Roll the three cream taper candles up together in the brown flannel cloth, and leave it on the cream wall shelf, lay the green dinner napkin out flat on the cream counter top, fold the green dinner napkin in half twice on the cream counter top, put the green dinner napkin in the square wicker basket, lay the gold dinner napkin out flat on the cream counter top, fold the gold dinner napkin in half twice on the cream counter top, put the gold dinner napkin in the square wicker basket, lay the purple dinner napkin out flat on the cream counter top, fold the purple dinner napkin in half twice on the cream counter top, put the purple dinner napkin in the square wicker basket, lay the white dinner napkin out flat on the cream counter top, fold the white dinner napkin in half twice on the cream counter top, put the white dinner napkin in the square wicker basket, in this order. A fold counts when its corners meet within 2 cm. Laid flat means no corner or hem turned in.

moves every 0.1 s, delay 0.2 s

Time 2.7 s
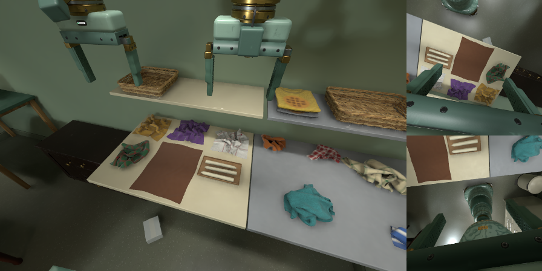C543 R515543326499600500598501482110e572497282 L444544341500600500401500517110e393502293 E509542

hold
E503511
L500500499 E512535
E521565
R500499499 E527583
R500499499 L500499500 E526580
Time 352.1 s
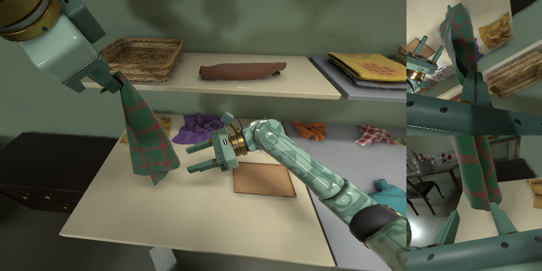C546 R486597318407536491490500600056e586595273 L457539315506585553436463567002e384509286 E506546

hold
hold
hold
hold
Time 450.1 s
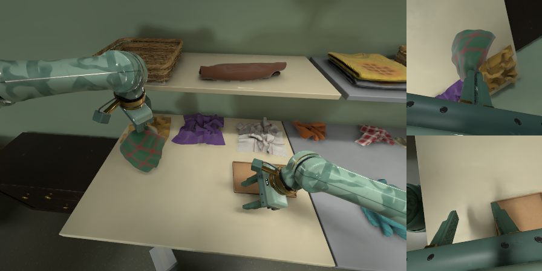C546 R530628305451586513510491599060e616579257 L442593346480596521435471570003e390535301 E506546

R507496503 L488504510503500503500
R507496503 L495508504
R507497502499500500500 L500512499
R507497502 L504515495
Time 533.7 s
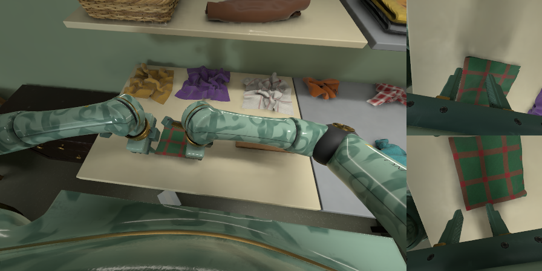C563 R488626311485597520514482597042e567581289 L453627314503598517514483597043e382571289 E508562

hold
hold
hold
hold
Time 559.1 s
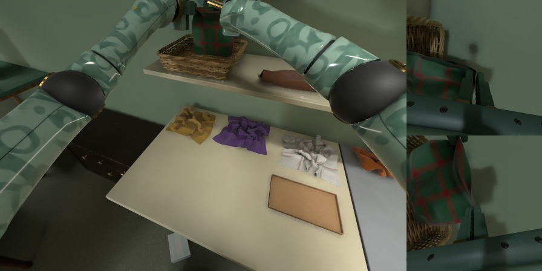C546 R521525413506515599506401515002e557535301 L489527425539516591506401514007e436544316 E506546

R498506493492500503500e500495500 L497506493492500503500
R497507493492500503500e499496500 L497507493492500503500
R497506493492500503500e499497499 L498507492492500503500
R497506493492500503500 L498506493492500503500
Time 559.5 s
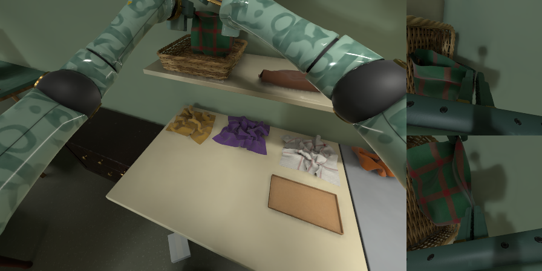C546 R520528410505525597510404525002e558534301 L488529423538526589511404524007e435543316 E506546

R498505494493500503500 L498504494493500503500
R499504495495500502500 L499503496495500503500
R499502497497500501500
L500500499499500500500
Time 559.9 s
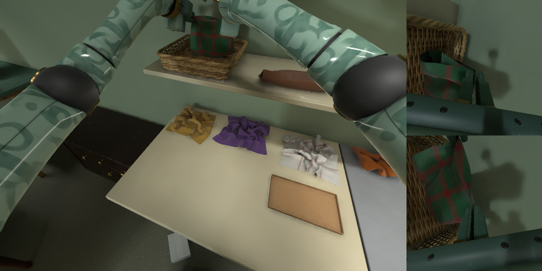C546 R519531408503536593515408535002e557533301 L487532420537538585515407535007e435541316 E506546

hold
hold
hold
R500496500502500500500 L500496499501500500500
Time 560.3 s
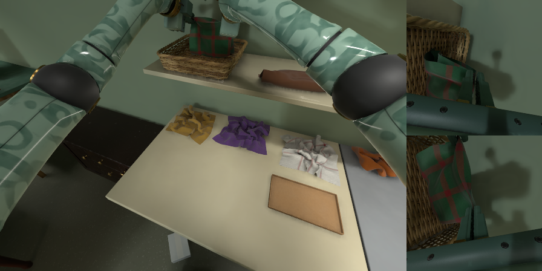C546 R518531407503538592516409538002e557533301 L486533420536540584516409537007e436541316 E506546

R501493500503500499500 L500493500503500499500
R501489500504500498500 L500489501504500498500
R501486501505500498500 L501487501505500498500
R501484502505500498500 L501484501506500498500
R501483502506500498500 L501483502506500498500
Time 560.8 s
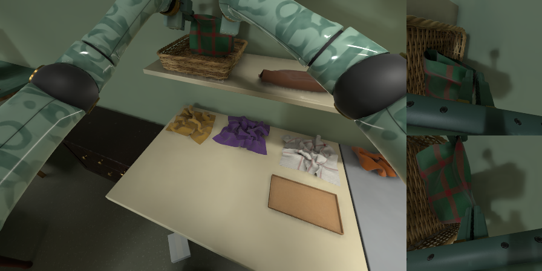C546 R519529408503535594514407534002e557532301 L487530420537537585515407534007e435540316 E506546

R501483503506500498500 L501483503506500497500
R502484503506500497500 L502485503506500497500
R501488503506500497500 L502488503506500498500
R501491503507500498500 L502491503506500498500
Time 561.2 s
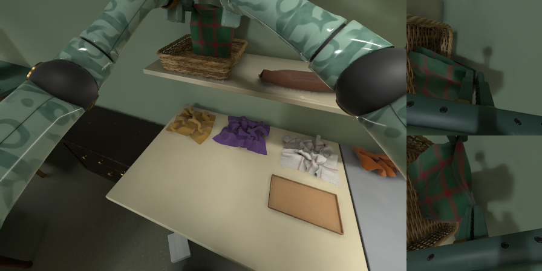C546 R519522409504527596511404526002e557530301 L487523421538528588511404526007e436539316 E506546

R502495505507500498500 L502494504506500497500
R503498506507500497500 L503498506507500497500
R504499508507500497500 L504500508507500497500
R505500509507500497500 L504500508507500497500
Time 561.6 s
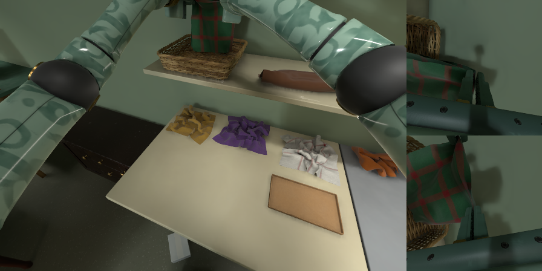C546 R520518411505518598507402518002e557530301 L488519423539519590507402518007e436539316 E506546

R503501507507500498500 L503500507507500497500
R502501504506500498500 L502501504506500498500
R501502501 L501503501
R500504499 L500504500
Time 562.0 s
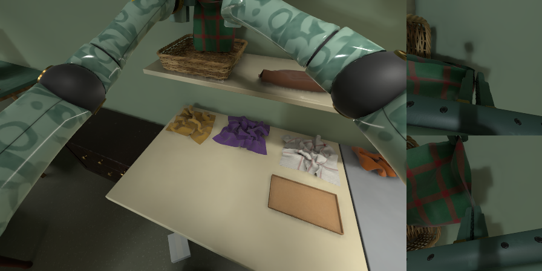C546 R521519415506508600503400508002e556532301 L489520427540508591503400507007e439541316 E506546

R500505499 L500505499
R500506499499500500500 L500506499499500500500
R500506499 L499506499
R500506498499500501500 L499505498499500500500
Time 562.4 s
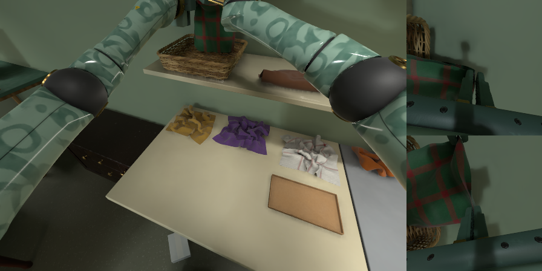C546 R522520415506505600502400505002e556534301 L490522427540505592503400505007e439543316 E506546

R499505496498500501500 L499505497497500501500
R498504495496500502500 L498504495496500502500
R497503493495500502500 L497503493495500502500
R496503491494500502500 L496504492494500503500
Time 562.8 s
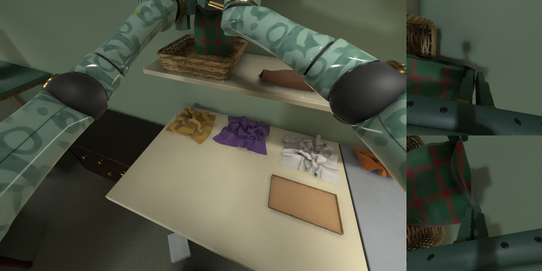C546 R521523415506508600503400507002e558535301 L490525427540508591503400508007e438544316 E506546

R497503491494500502500 L497503491494500503500
R498502492494500502500e503495499 L498502491494500502500
R498502492494500502500e503493499 L497502492494500502500
R496501492494500503500e501495499 L497501492494500503500
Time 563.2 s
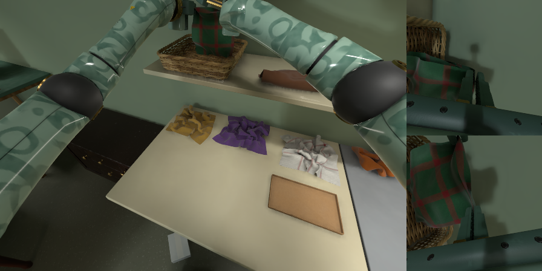C546 R520525412505516599506401516002e559535301 L488526424539517591507401515007e435545316 E506546

R496502492494500503500e501498499 L497502491494500503500
R497502491494500502500e499499501 L497502491494500502500
R497502492494500502500 L497501492494500502500
R497502492494500502500 L497501492494500503500
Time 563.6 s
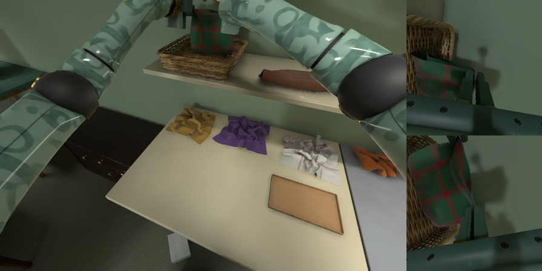C546 R519526408504525597510404524002e559533301 L487527420538526589511404524007e433544316 E506546

R497503492494500502500 L497503493494500503500
R497503492494500503500 L497504493494500503500
R497504492494500503500 L497505492494500502500
R497505492494500502500 L497505492494500502500
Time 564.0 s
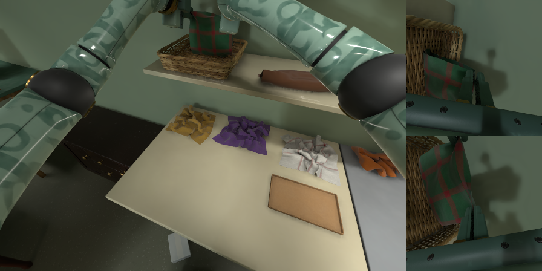C546 R517527405503533594513406533002e559533301 L486529418537535586514407533007e432543316 E506546

R497506493494500502500 L498505493494500503500
R498505494494500502500 L498505494494500503500
R499504495495501502500 L499504495495500502500
R499502496496501502500 L499502496496500501500
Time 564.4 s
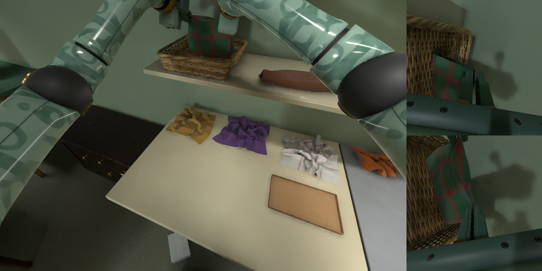C546 R516530402502542591517410541002e559532301 L484531415535544582518410541007e432542316 E506546

R499501498
hold
hold
hold
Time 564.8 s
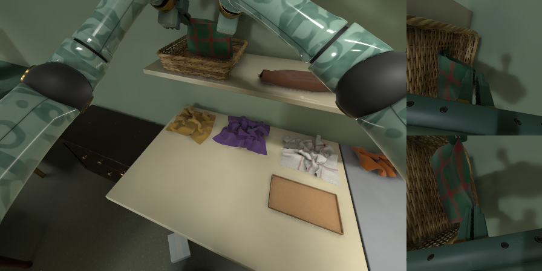C546 R515531401501547588520413546002e558532301 L484533413534550580519413546007e432540316 E506546

hold
R500501498498500501500 L500501498498500501500
R500503497496500501500 L499503497497500502500
R499504496495500502500 L499505496496500502500
R498506495495500502500 L498507495495500502500
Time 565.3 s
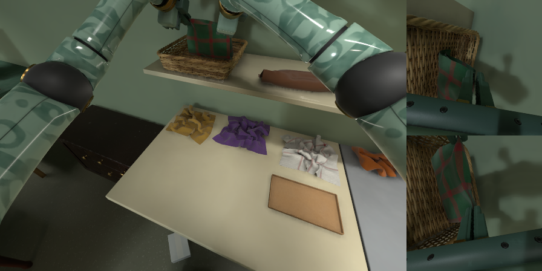C546 R516532401501549587520414547002e558532301 L484533413534551579520414547007e433540316 E506546

R498508494495500502500 L498508494494501502500
R497509493494500503500 L498508494494500503500
R498508493493500503500 L498508494494500503500
R498508494494500502500 L498508493494500502500
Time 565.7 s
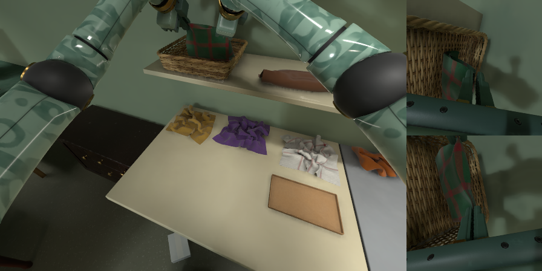C546 R515535399499555584523419554002e557532301 L483536411532558574523419554007e433539316 E506546

R498508494494500502500 L497508493494500502500
R498507494495500502500 L497507494495500502500
R498507494495500502500 L498506495495500502500
R498507494495500502500 L499507494495500502500
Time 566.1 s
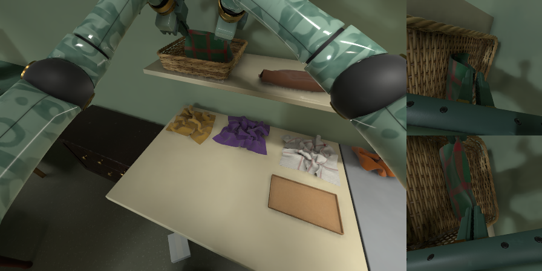C546 R514539397497562578526425561002e556533301 L482540409530566569526425560007e434539316 E506546

R498506494495500502500 L499507494495500502500
R498506494495500502500 L497507494495500503500
R498507494495500502500 L497506494495500502500
R498507494495500502500 L498506494495500502500
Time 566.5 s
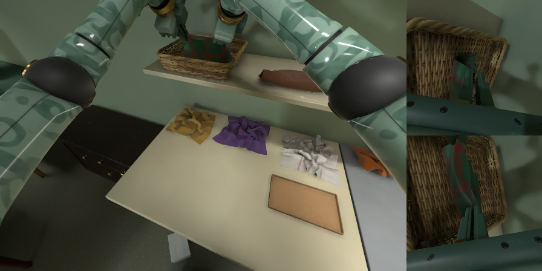C546 R513542394495567574528430566002e556533301 L481543407528571564528430566007e435538316 E506546

R498507494496500502500 L498507495496500502500
R498507495496500502500 L498507495496500502500
R498506495496500501500 L498507494496500501500
R498506494497500501500 L498506494497500501500
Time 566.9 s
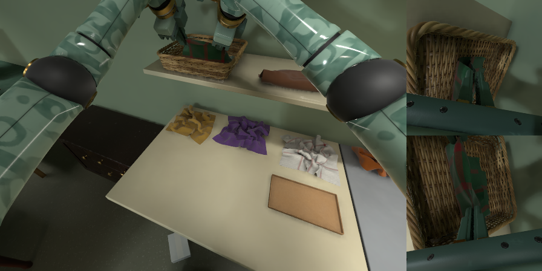C546 R512545392493572569530435570002e556534301 L480546404525576559530435570007e436538316 E506546

R498506494497500501500 L498506495497500502500
R498506495497500501500 L498506495497500502500
R499505495496500501500 L498505495497500501495
R498505495497500502500 L497506495497500501500
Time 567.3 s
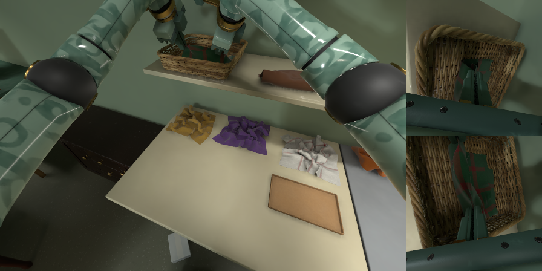C546 R511548390491575566531439573002e556536301 L479549402524580556532440573003e435539316 E506546

R498505495497500502500 L498505495497500501500
R499505495497500501500 L499505495497500501500
R499505495497500501500 L499505495497500501500
R498505495498500501500 L498504495498500501500
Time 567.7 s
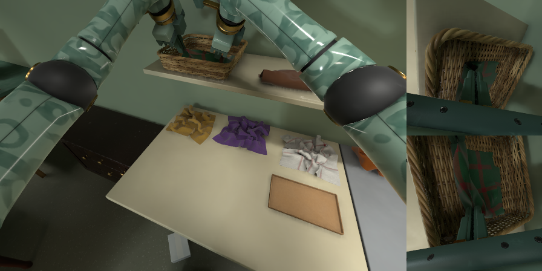C546 R510551388489578562533444576002e556537302 L478552401522582552532443576002e435539316 E506546

R499503496498500501500 L498503496498500501500
R499501497 L499502497
R499500498499500500500
hold
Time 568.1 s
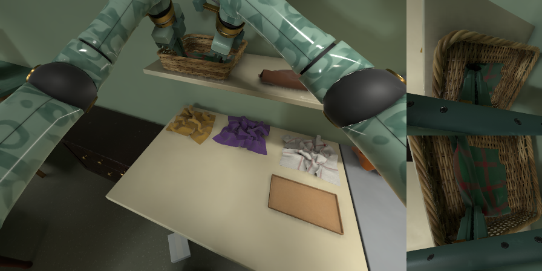C546 R510553387488579560533447578002e557538302 L478554399521584549533446578002e435540316 E506546

hold
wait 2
R500500498499500501500 L500500498499500501500
R499500496498500501500 L499500496498500501500
R499499495498500501500 L498499495497500501500
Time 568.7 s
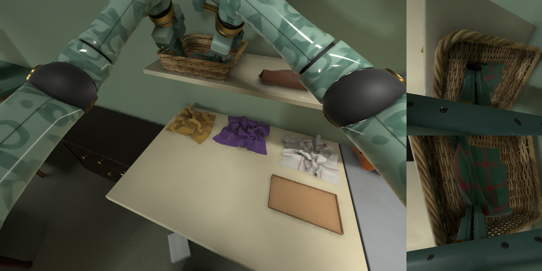C546 R509553387489580559533447578002e556538302 L477554399521584549533446578002e435540316 E506546

R498499494497500501500 L497499494497500501500
R498499494497500501500 L498500493497500501500
R498499494497500501500 L498500494497500502500
R498499495497500501500 L498499495497500502500
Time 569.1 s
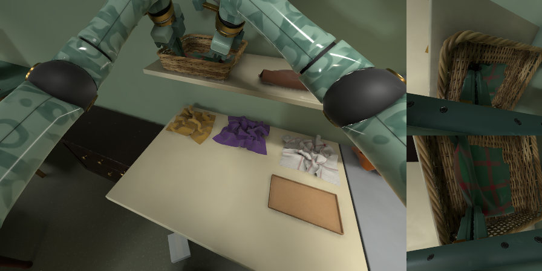C546 R509553385487581557534450580002e556537302 L477554397520586546534450579002e435540316 E506546

R498499496497500501510 L499499496497500501510
R499499497498500501506 L499499497498500501507
R500499498499500501509 L499498499499500500506
R500498500499500500500 L500497500499500500500
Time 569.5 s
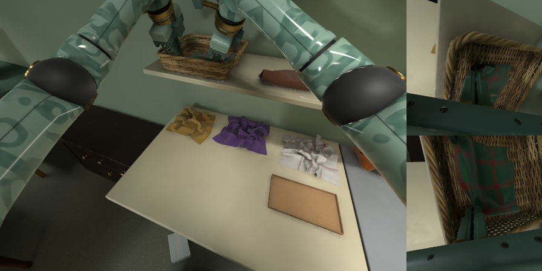C546 R508553383486584553535454582006e555537302 L476554395518589543535454581008e435539316 E506546

R500497500499500500508 L501496500499500500508
R500496499 L501496499
R501495499 L500496499500500501500
R501494499 L500494499
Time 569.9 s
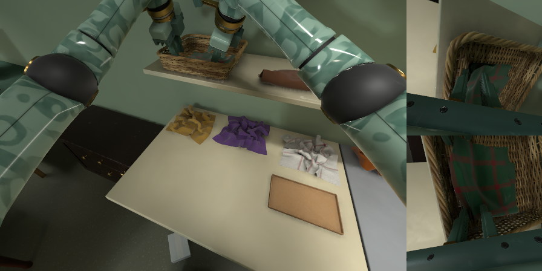C546 R508552383485584552535456582022e554536301 L476553395518589541535455582022e437537315 E506546

R500492499 L499492498500500500500
R499490498501500500500 L499490498501500499500
R498489497 L499489497
R499488497501500499500 L499488497
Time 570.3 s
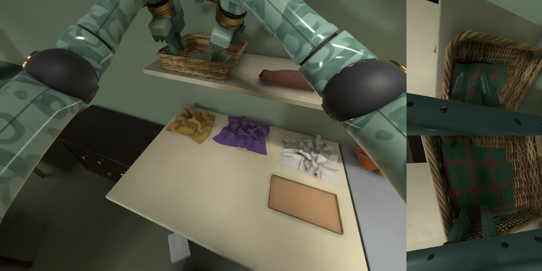C546 R508550383485584552535456582022e554534301 L476551395517590541535456582022e438535315 E506546

R499487497501500499500 L499487497501500500500
R499486498 L499486497502500500500
R500487498502500500500e501490499 L499486498502500499500
R500487499503500499500 L500487500502500499500
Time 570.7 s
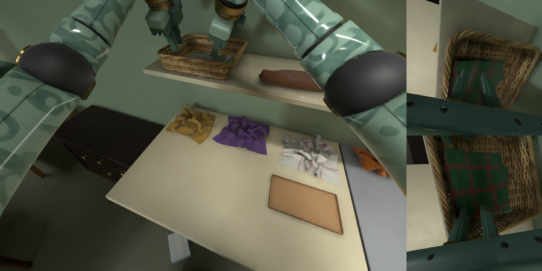C546 R507545382486584553535454582022e553531301 L475546394518589542535454582022e437533315 E506546

R501486501503500499500 L502487501503500499500
R501486502503500499500 L502487502503500499500
R501485503504500498500 L501485503503500498500
R501486503504500498500 L501485502504500498500
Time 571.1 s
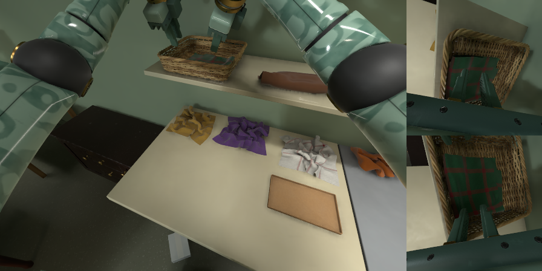C546 R508541383487582556534451580022e553529301 L476542395519587545534451580022e437531315 E506546

R501486502504500499500 L501486502504500499500
R501490502503500499500 L501489502503500499500
R502493502502500499500 L502493501503500499500
L501497501502500499500
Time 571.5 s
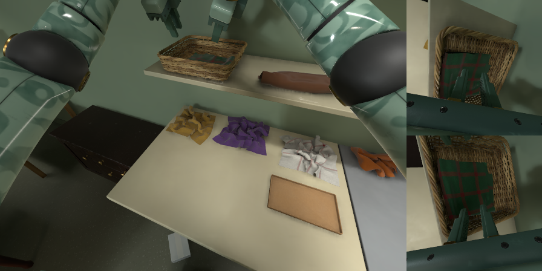C546 R508535384489579560533446577022e552526300 L476536396521584549533446577022e438528314 E506546

R500498499501500500500 L499499500
hold
hold
hold
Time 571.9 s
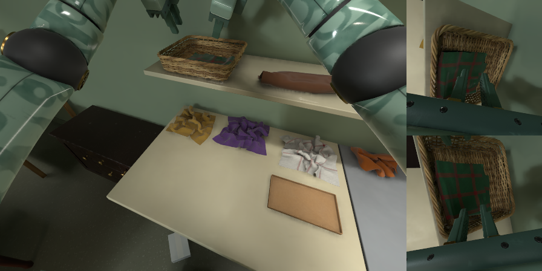C546 R508533384489578562533444576022e552525300 L476534397522583552533444576022e437528314 E506546

L498499499
L496499499 B500500498
L494499499500499500500 B500500495
L493500498 B500500493
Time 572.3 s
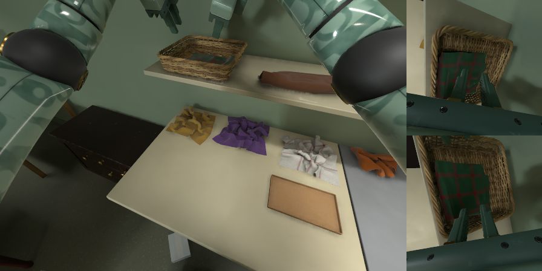C546 R508533384489578562533444576022e552525300 L476534397522583552533444576022e437528314 E506546

L490500497500498500500 B500500492
L487499498500497500500 B500500491
L485499498500498500500 B500500489
L483500497500498500500 B500500486
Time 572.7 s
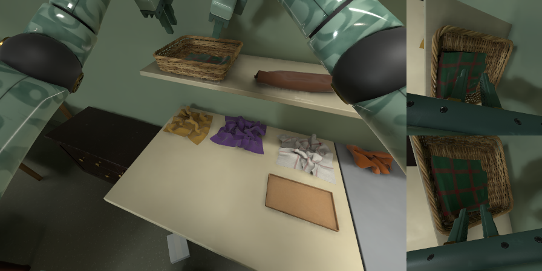C546 R508533384489578562533444576022e552525300 L472534396521583552531444577022e433530314 E506546

L482500496500497500500 B500500485
L480499495500496500500 B500500484
L478499495500496500500 B500500482
L476499495500496500500 B500500481
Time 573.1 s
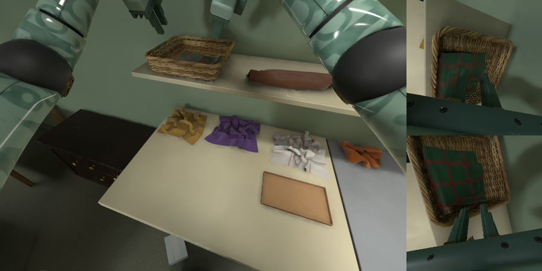C546 R508533384489578562533444576022e551525300 L464534395519583553528444578022e428532314 E506546

L475499494499496500500 B500500480
L474500493499496500500 B500500479
L473500493500496500500 B500500478
L472500492500496500500 B500500477
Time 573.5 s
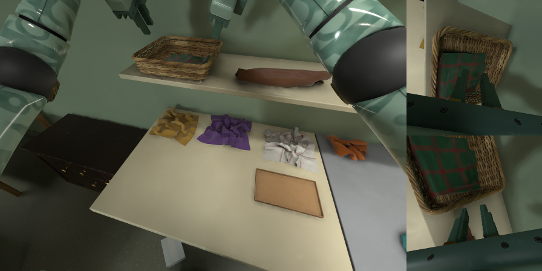C546 R508533384489578562533444576022e551525300 L454534393516583554523444580022e420534313 E506546

L472499491500495500500 B500500477
L471499491500495500500 B500500476
L471500490499495500500 B500500476
L471500489499495500500 B500500476
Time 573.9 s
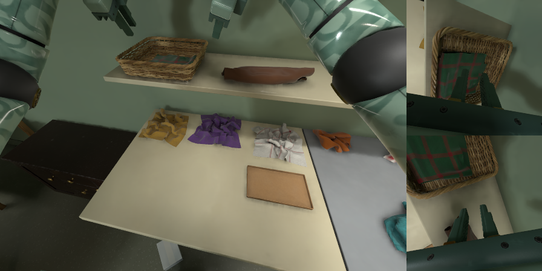C546 R508533384489578562533444576022e551525300 L442534390512582555517443581022e411537311 E506546

L471499489500495501500 B500500476
L471499488500495500500 B500500476
L472500488500495500500 B500500476
L473500488500496500500 B500500476
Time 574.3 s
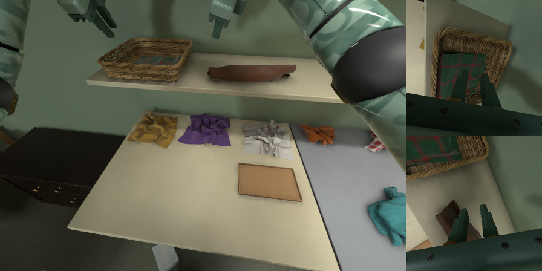C546 R508533384489578562533444576022e551525300 L429534386507583556511444582022e402538308 E506546

L474499488499496500500 B500500477
L474499487499495500500 B500500477
L475499487500495500500 B500500478
L477500487500496500500 B500500480
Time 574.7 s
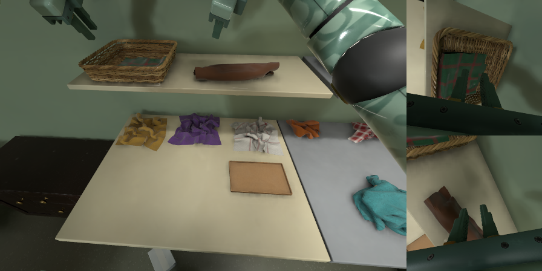C546 R508533384489578562533444576022e551525300 L417534381504583556505444583022e393539303 E506546

L478500488500496500500 B500500481
L480500489499497500500 B500500481
L482499489499497500500 B500500483
L484499489500497500500 B500500485
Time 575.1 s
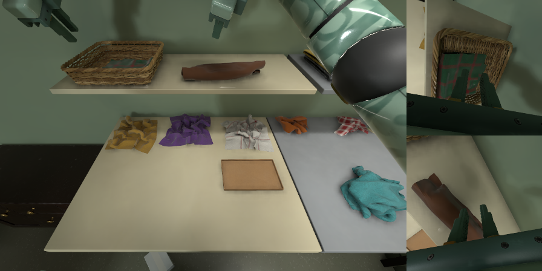C546 R508533384489578562533444576022e551525300 L407534376500583556500444583022e386540298 E506546

L484499490500497500500 B500500486
L486500491500497500500 B500500487
L489500492 B500500489
L491500494500498500500 B500500491
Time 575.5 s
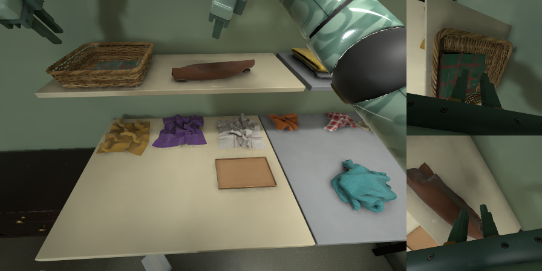C546 R508533384489578562533444576022e552525300 L400534371498583556496444583022e381540294 E506546

L492499495 B500500493
L494499496500499500500 B500500494
L497499497
L499499498 B500500498
